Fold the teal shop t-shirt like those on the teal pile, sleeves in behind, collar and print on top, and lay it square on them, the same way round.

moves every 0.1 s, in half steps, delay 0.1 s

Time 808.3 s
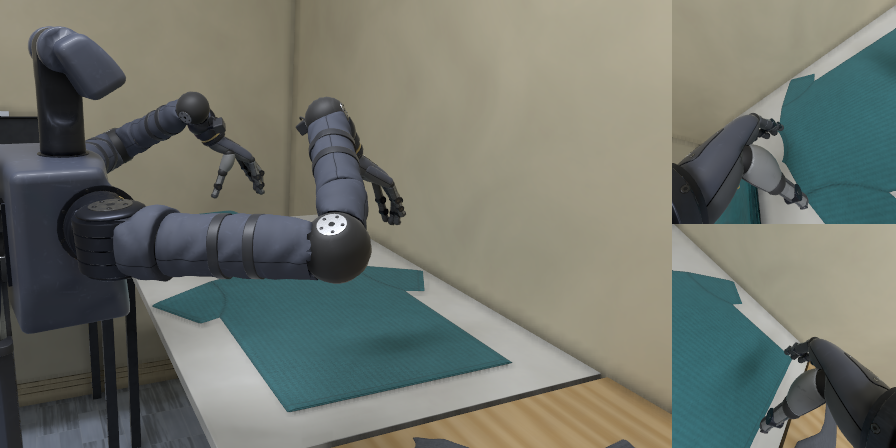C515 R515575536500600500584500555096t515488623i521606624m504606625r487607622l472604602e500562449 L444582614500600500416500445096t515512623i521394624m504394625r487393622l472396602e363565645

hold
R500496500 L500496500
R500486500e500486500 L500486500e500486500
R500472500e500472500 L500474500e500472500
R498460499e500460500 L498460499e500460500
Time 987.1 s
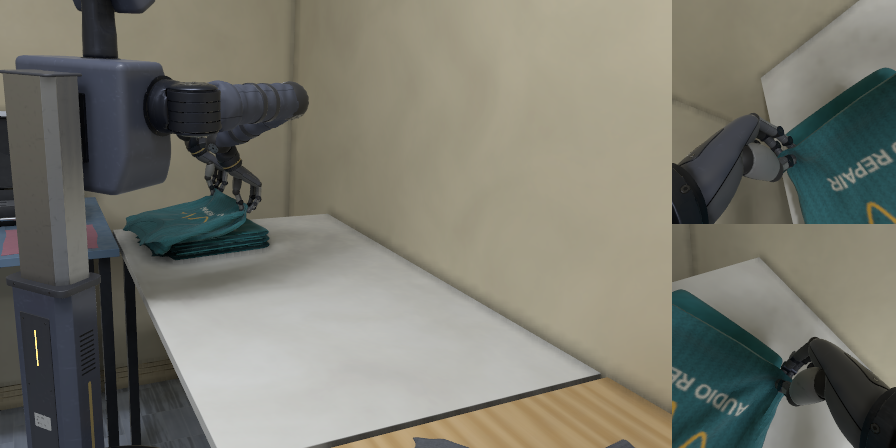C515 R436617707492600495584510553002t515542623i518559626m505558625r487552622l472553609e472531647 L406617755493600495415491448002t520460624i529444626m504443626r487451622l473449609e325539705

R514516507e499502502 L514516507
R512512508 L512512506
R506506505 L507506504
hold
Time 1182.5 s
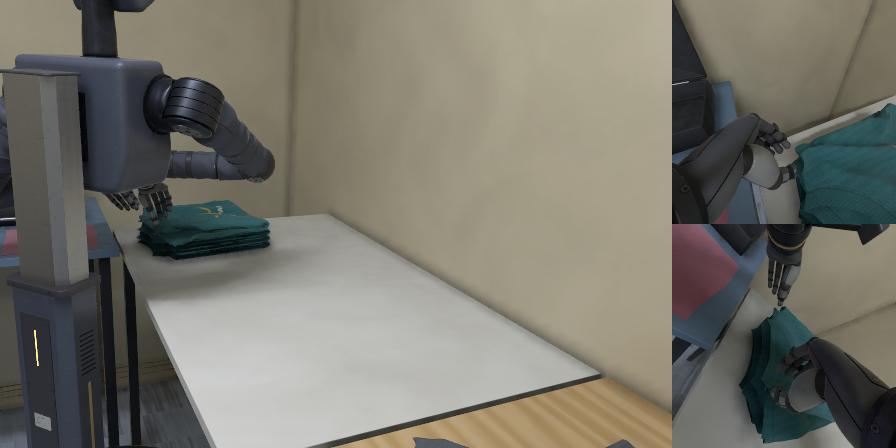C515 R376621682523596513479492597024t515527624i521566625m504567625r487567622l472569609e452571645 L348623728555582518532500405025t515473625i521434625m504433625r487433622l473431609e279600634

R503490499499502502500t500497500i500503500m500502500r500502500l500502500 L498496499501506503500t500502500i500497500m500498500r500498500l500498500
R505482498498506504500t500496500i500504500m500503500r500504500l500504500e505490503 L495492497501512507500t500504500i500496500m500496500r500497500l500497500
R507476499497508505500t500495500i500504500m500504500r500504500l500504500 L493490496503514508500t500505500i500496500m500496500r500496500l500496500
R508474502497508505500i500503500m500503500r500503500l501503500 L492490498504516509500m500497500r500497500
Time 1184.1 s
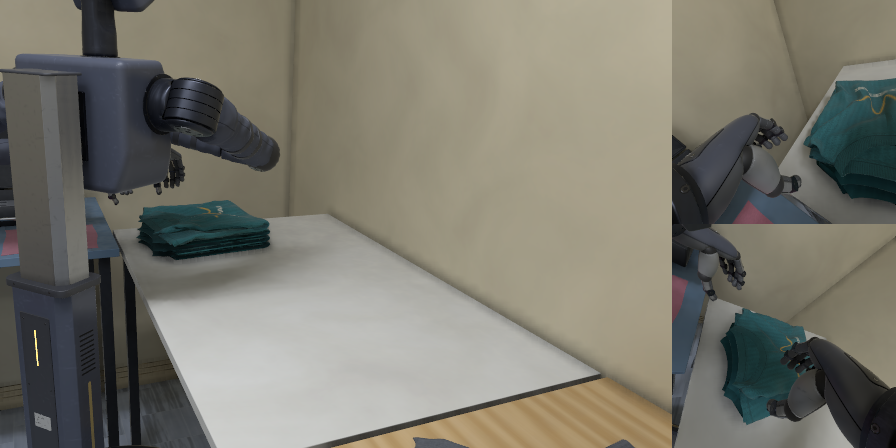C515 R383596681509600502512497599058t515510625i521584625m504584625r487584622l473586609e454565647 L339615724538592512472524407059t515490625i521416626m504416625r487416622l472414609e254570643

R512456502499520506500t500495500i500504500m500505500r500505500l500504499e502452517 L484494492520528506500t500505500i500495500m500496500r500495500l500495499
R512458502498520504500i500503500l500502500e501454516 L484494492521528504500t500504500m500496500r500496500l500496499
R511458501498520504500t500495500i500505500m500505500r500505500l500504499e501450516 L484496492520528501500t500505500i500496500m500496500r500495500l500496499
R511458501498520504500l500504499e504452513 L484498492520528501500t500504500i500496500m500496500r500496500
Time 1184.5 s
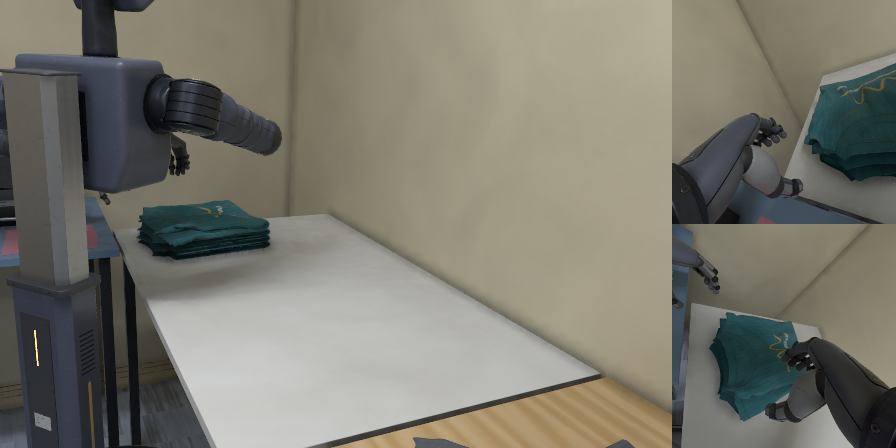C515 R385587682506600500526499596069t515505625i521588625m504589625r487589622l472590609e455555651 L335614723537591518452536420069t515495625i521411626m504411625r487410622l473409609e248557644

R511458501500520504500t500495500i500505500m500504500r500504500l500504498e503452511 L486496493519528498500t500504500i500496500m500496500r500496500l500496498
R511462501500520504500t500496500i500504500m500504500r500504500l500504498e504452509 L486496493520526497500t500504500i500496500m500496500r500496500l500495498
R511464501498518504500t500496500i500504500m500504500r500504500l500504498e503448508 L486496493518524496500t500504500i500496500m500496500r500496500l500495498
R511464501498518504500t500496500i500504500m500504500r500504500l500504499e499448506 L486498493519524494500t500504500i500496500m500495500r500496500l499494498
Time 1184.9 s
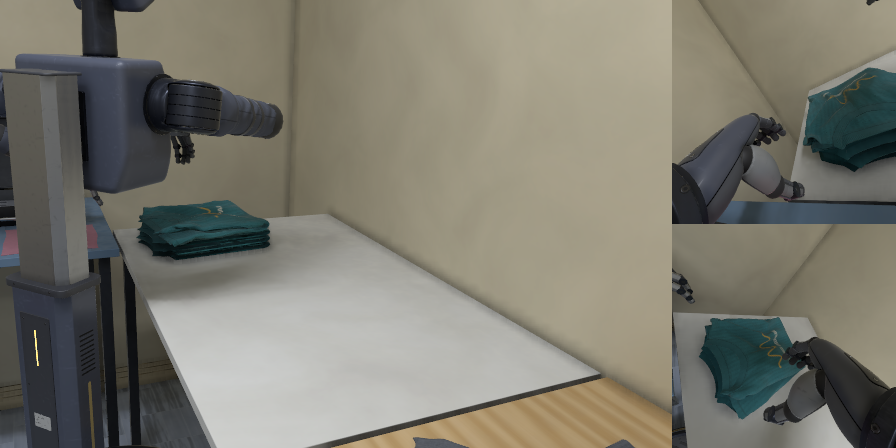C515 R387578682502600499540500592080t515499625i521594625m504594625r487595622l472595607e456544654 L332613721542587523438547437080t515501625i521406626m504406625r487405622l473406607e246544648

R511464501498518504500t500496500i500504500m500504500r500504500l500503499e500452504 L486498493517524493500t500504500i500496500r500496500l499496498e501486507
R511466501499518502500t500496500i500504500m500504500r500504500l500503499e501454503 L486498493515522492500t500504500i500496500m500496500r500496500l500496498e501498503
R509468500499516502500t500496500i500503500m500504500r500504500l500503499e499456502 L486500493514520491500t500504500i500497500m500496500r500496500l500496498e500504500
R506472501499516502500t501496500i500503500m500504500r500504500l500504498e500456500 L487500495514518491500t500504499i500496499m500495500r500496500l500495497e502508501
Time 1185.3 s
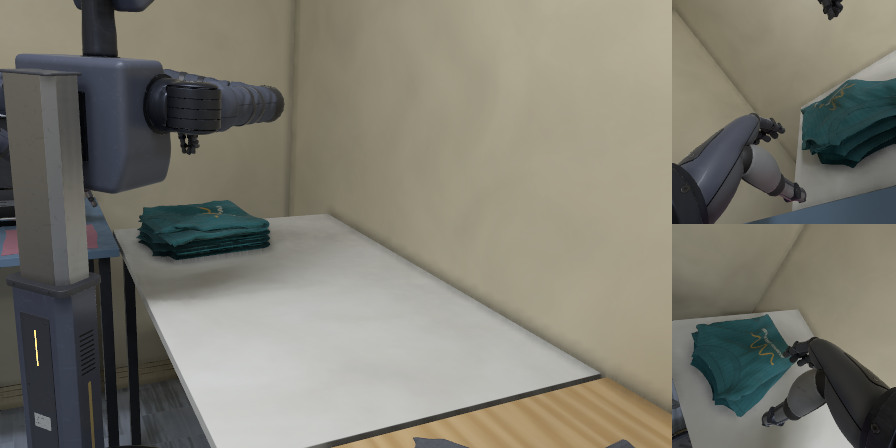C515 R389571682500600498552502585091t515494624i521600625m504599626r487600622l472599605e456534654 L329613720551582526432557454091t515506625i521400626m504401625r487400622l473402606e246541650

R506474501499514502500i500503500m500504500r500504500e498460499 L488502496511518492500r500497500e503506506
R506476501499512502500t500497499i500503499m500504500r500504500l500503498e499464497 L491500495509516491500t500504499i500496499m500496500r500496500l499495498e505502512
R506480501499512502500t500497499i500503499m500504500r500504500e501472498 L491500495508514493500r500496500l499495497
R506482501500512500500l500502499e501472498 L493500496508512493500
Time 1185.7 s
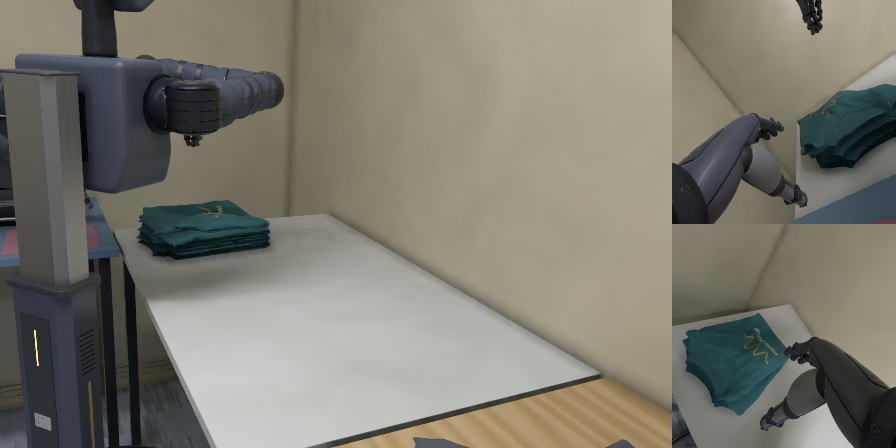C515 R390565682498600497560503580096t515490624i521604625m504605626r487605622l472602603e456525654 L327613719559576525431565468096t515511623i521395624m503395625r487395622l472398604e247542651

R504490500 L496500498
L498500499501502498500l500501501
hold
Ll500499500
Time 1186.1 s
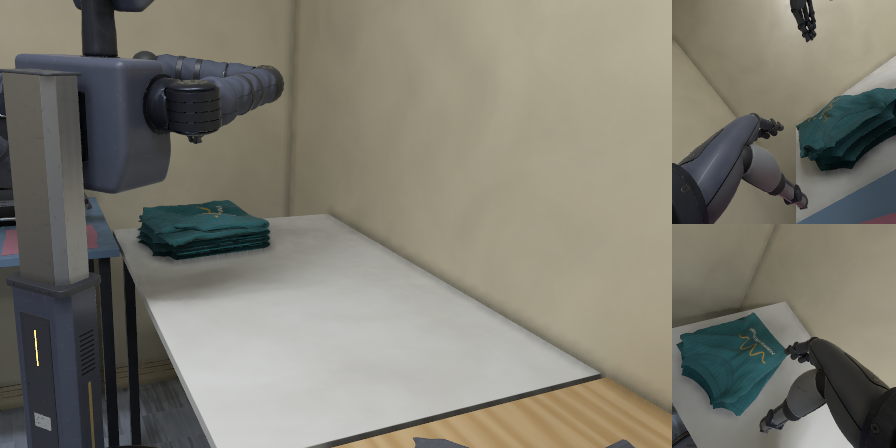C515 R391564683498600498564503577096t515488623i521606624m504606626r487607622l472604602e455522654 L326613718562574525431567473096t515512623i521394624m503394625r487393622l472396602e247543652

hold
hold
hold
hold
hold
hold
R500498500
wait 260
Lt505497501i500497499m501499500
Lt534477502i501487494m501491499r500498499
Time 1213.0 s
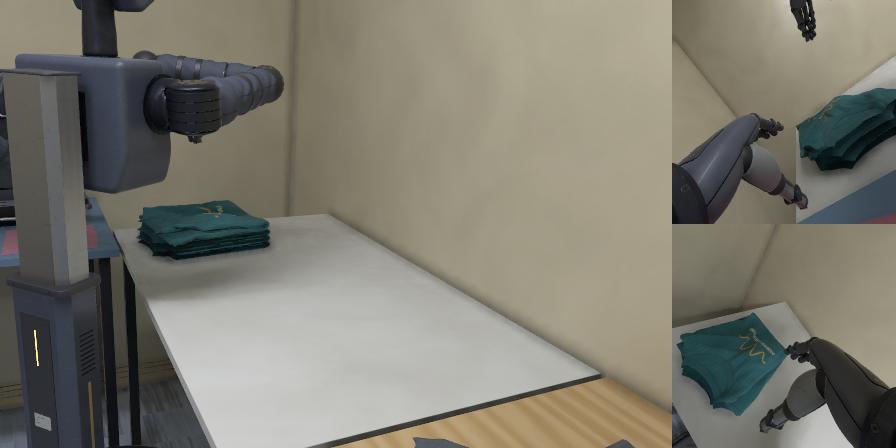C515 R391564683498600498564503577096t515488623i521606624m504606626r487607622l472604602e455522654 L326613718562574525431567472096t515512623i521394624m503394625r487393622l472396603e247543652

Lt557447489i503478488m500478494r499488496l498496497
Lt551421469i505469477m500465485r497473486l494491493
Lt513414454i504477481m500469484r496470480l490484486
Lt485438463m500480486r497481486l491485486
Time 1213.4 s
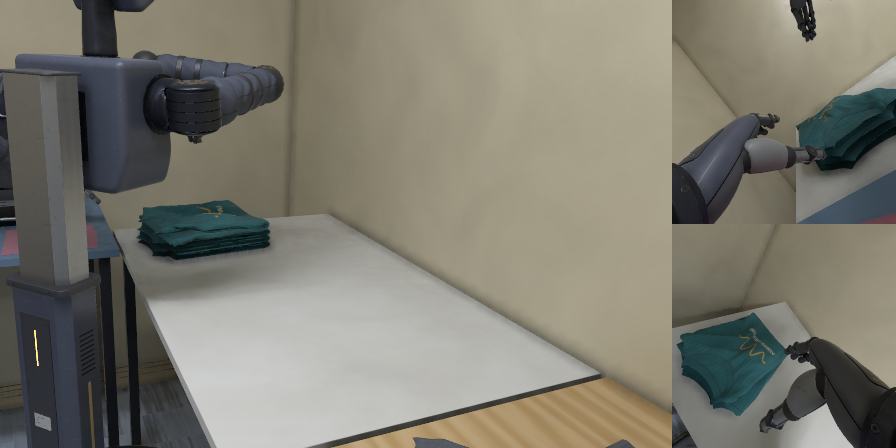C515 R391564683498600498564503577096t515488623i521606624m504606626r487607622l472604602e455522654 L326613718562574525431567472075t574460612i524372612m504370619r486378616l470394601e247543652

Lt479468481i501494493m500489490r498491491l494490490
Lt486488493r499495494
Lt492495498i501496495l498497496
Ll499497497
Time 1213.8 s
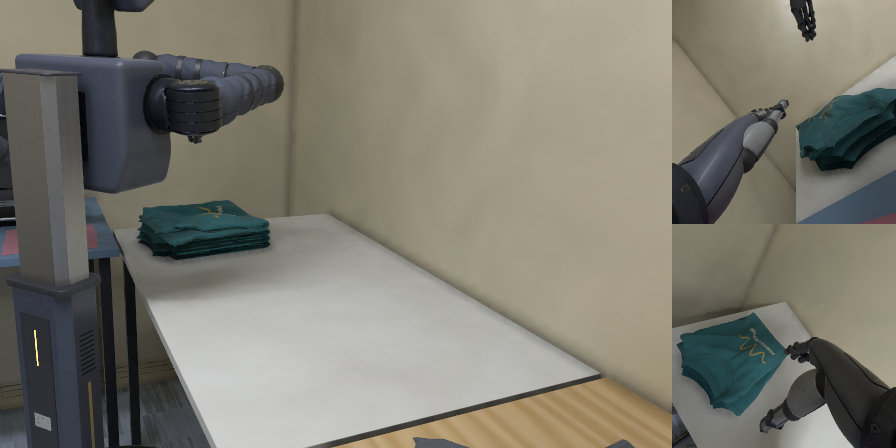C515 R391564683498600498564503577096t515488623i521606624m504606626r487607622l472604602e455522654 L326613718562574525431567472029t560398575i526362603m504348603r482357600l461381590e247543652

Lt498499500l500499499
R501502498t500502501i500497501m500497500r500497500l500498501 L501500498i500496496l499497497
R501510498500494500500e504498497 L503504490499500502500
R500518500500490500500t500503501i500497501m500497500r500497500e512492495 L507506479497500505500i500497496l499498497
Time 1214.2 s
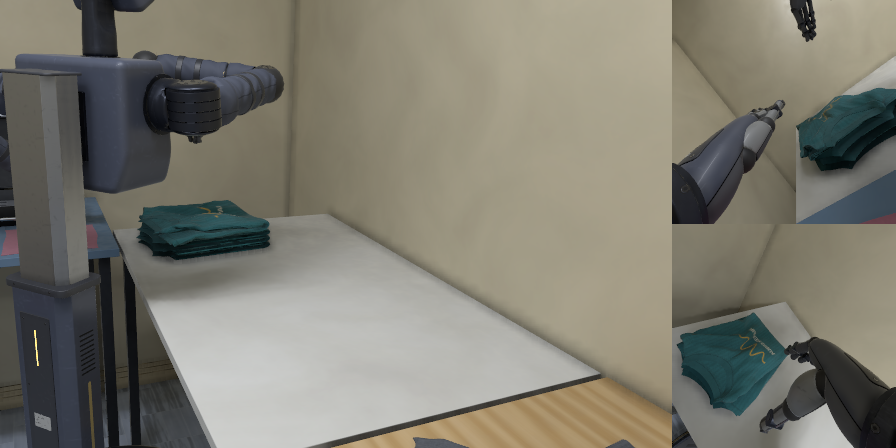C515 R391564683498600498564503577096t515488623i521605624m504606626r487606622l472604603e455522654 L327613718562574525431567473028t556396575i526360602m504347602r482355597l461379588e247543652

R500520500500486500500e512490495 L508508471498502508500i500497496l500498497e492500480
R501522498500484500500t500502501i500498501m500498500r500498500l500499501e513490493 L509508466497502510500e492510471
R501528498500482500500t500505501i500497501m500499500e514486491 L508510463495500509500l500498497e491512466
R498530499502482501500t500502500i500498500m500498500r500498500l500500501e514482491 L509510462495500509500e491510466
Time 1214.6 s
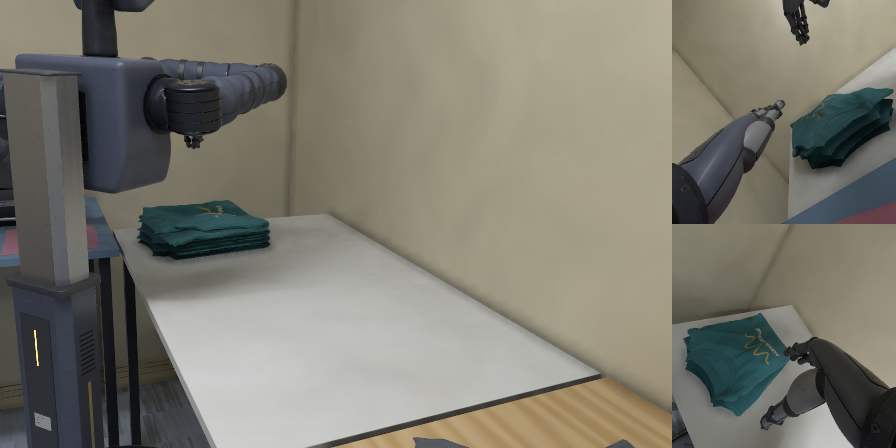C515 R391568683498600497556503583096t515492624i521602625m504603626r487603622l472602603e458520653 L328614713559578523428563472029t556396575i526359600m504347602r482355597l461379588e246543648

R499532502502480501500t500504501i500499500m500499500l500499501e513492493 L510512458496500512500i501497496e492508467
R500532500500478500500t499500500i500502499m500498500r500498500l500498501 L511512456496500512500e493504469
R500536500500478500500t500503501i500505499m500499500 L513514453495500513500i501497496e494502472
R500538500502476501500t500509501i500502499m500498500r500498500l500499501 L514514451494502512500e494502472
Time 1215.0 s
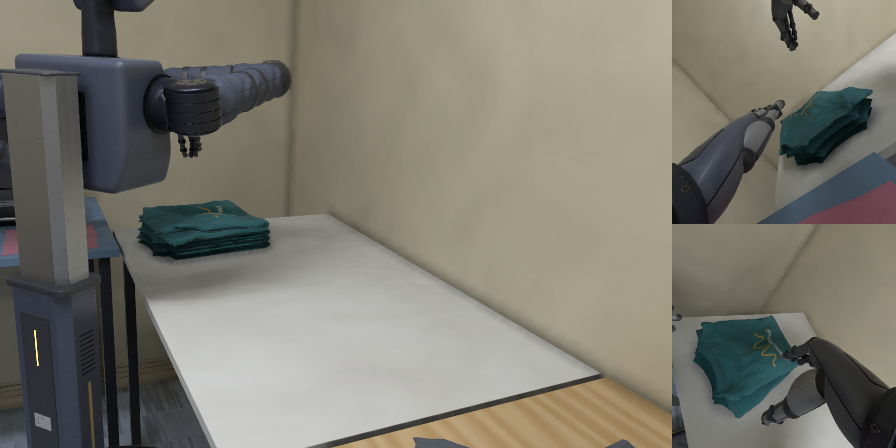C515 R391575683499600497543503590088t515496625i521596627m504601626r487601622l472600605e461519652 L330617704552583521423556470029t556396575i527358599m504347602r482355597l461379588e244544641

R498540499502474501500t500500499i500501499m500498500 L513514448494502512500i500498497e495504470
R498542499500474500500t500498499i500498499m500497500r500498500l500498501 L513516448495500513500e495508466
R498542499500474500500t500501500i500499500 L514516447494500515500e497514462
R498540499502474501500t500500499i500499500m500498500r500498500l500499500 L515516445494500515500i500497496e498512465
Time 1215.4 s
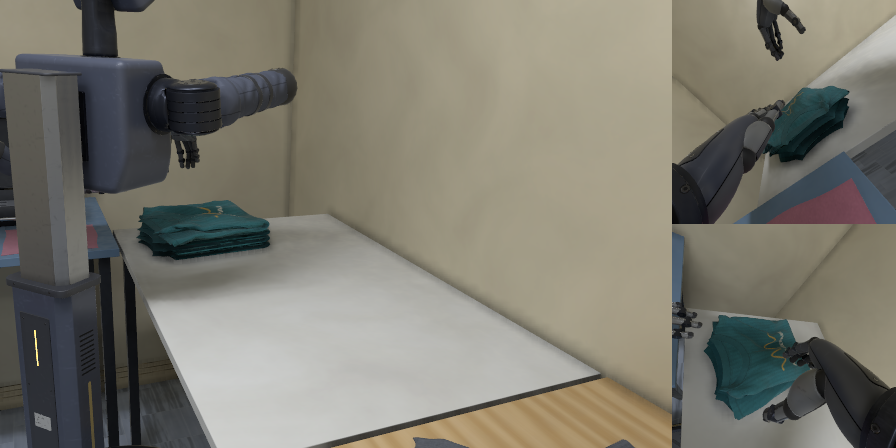C515 R390583683499600498525502597085t515498625i521598626m504598625r487599622l472598606e464523650 L332621693544588517418547468029t556396575i527358599m504347602r482355597l461379588e243546635

R498542499502474501500t500502500i500499500m500499500 L515516445494502515500e499512468
R500542500502474501500t500508501i500495501m500498500r500498500 L515518445494502515500e501514471
R500542500500474500500t500501500i500501500m500499500l499502499 L513516448494500512500e500512473
R500540500500474500500t500505500i500498500m500498500r500498500l499502499 L512516450494500512500e499508479
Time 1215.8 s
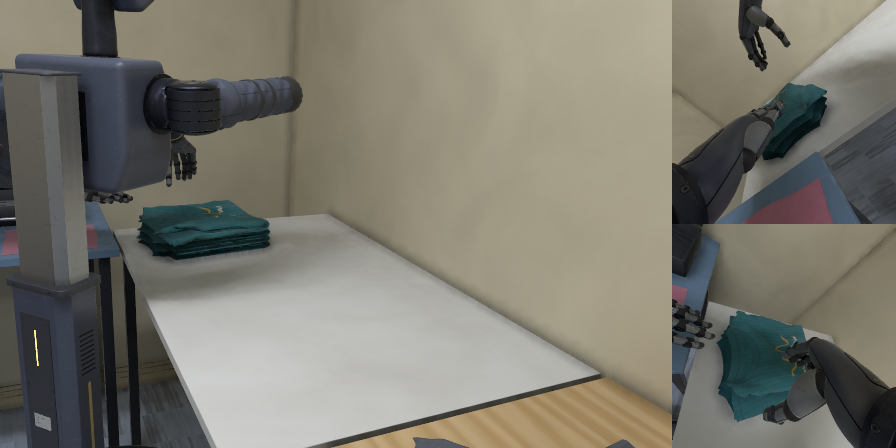C515 R390592683500600499506502600079t515502625i521596626m504596625r487597622l473594608e468528649 L335625681534593513413536467029t556396575i526358599m504347602r482355597l461379588e243548628

R498540499502476501500t500495499i500501499m501500500r500498500 L512516450494502515500e499510479
R497538501502476501500t500504500i500498500m500498500r500498500l499502500 L512514450495502513500e507528456
R500536500500476500500t500497500i500500499m500498500r500498500 L513514453495500513500e518554426
R500534500500478500500t500502500i500499500m500499500r500498500l500501500 L512514455495500513500e526562414
